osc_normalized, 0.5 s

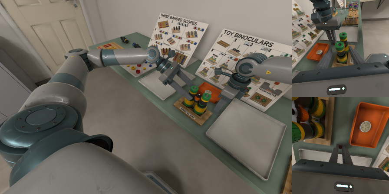R 623 -27 14, 0 0 -100, 98 -19 0, 15. L 558 113 100, 10 -86 -50, -99 -11 0, 70. Base. Camera 118 50 496, 53 41 -74, 61 -79 0

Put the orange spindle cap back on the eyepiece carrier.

[-0.005, 0.011, 0.491, 0.000, 0.000, 0.000, 1.00, -0.035, 0.309, 0.179, 0.000, 0.000, 0.000, -0.09, 0.000, 0.000, 0.000]
